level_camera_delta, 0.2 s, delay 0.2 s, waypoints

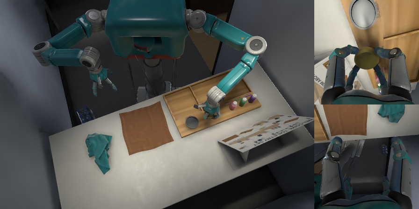R -336 995 614, 1 100 -1, -88 1 48, 126, tips 0 -73 123, 72 0 123, 0 72 123, -72 0 123. L 223 1212 531, 0 100 1, -78 -1 63, 50, tips 0 32 123, 32 0 122, 0 -32 123, -32 0 123. Base. Camera 1355, -6 90 44, 100 6 0

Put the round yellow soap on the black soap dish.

R500500501500500500500t500500500i500500500m500500500r500500500 L450530490500500500486t500489497i484501494m499517494r517501495 B502500500
